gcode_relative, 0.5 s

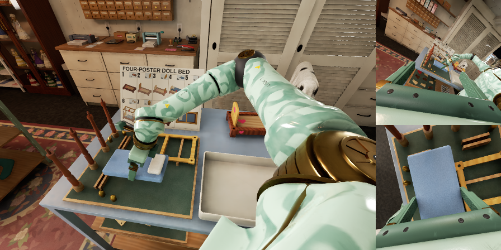R 485 -199 87, 30 19 -94, 55 -83 0, 102. L 353 405 368, 49 -86 -14, -78 -51 36, 110. Base. Head -48 40. Camera 131 -63 543, 51 -57 -64, -74 -67 0

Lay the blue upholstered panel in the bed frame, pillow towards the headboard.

T1 G91 G1 X-2.4 Y-41.5 Z77.7 A0.0 B0.5 C-17.8 S92.4
